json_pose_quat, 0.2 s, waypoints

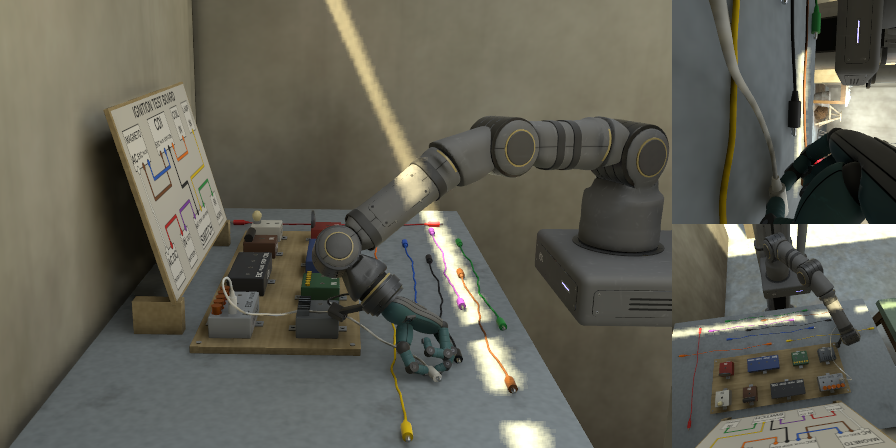R 407 319 6, -21 60 -77, -94 -34 0, 3, tips 15 27 91, 15 48 92, 6 37 54. Base. Camera 536 1273 470, 1 -97 -26, -100 -1 1
{"arm": {"position": [0.407, 0.319, 0.006], "rotation": [0.194, -0.772, 0.540, 0.275], "gripper": 0.003, "thumb": [0.015, 0.027, 0.091], "index": [0.015, 0.048, 0.092], "middle": [0.006, 0.037, 0.054]}, "base": [0.000, 0.000, 0.000]}

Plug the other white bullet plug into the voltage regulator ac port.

{"arm": {"position": [0.407, 0.318, 0.017], "gripper": 0.000, "thumb": [0.016, 0.042, 0.082], "index": [0.019, 0.035, 0.083], "middle": [0.006, 0.038, 0.053]}}
